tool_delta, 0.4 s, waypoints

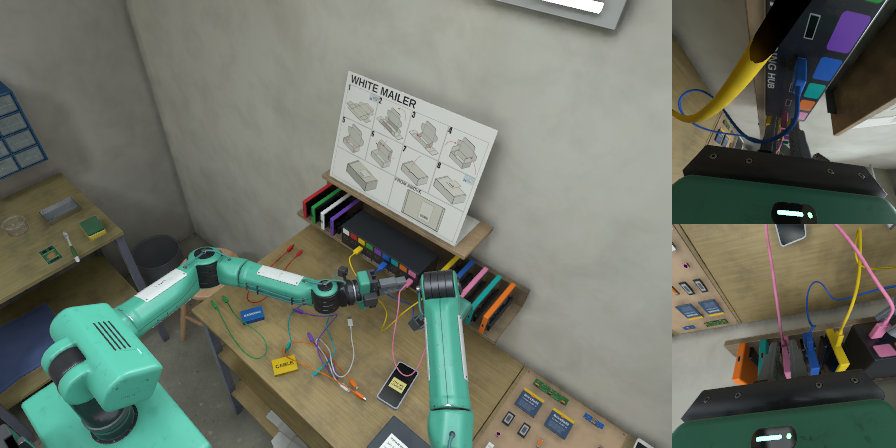R 283 972 700, 31 89 34, -74 0 68, 15. L 169 990 802, 98 0 20, 0 -100 0, 16. Base. Camera 1256, -1 69 72, 100 1 0

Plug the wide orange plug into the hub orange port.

R529501448500501500500 L482512439500500500500 B500500500
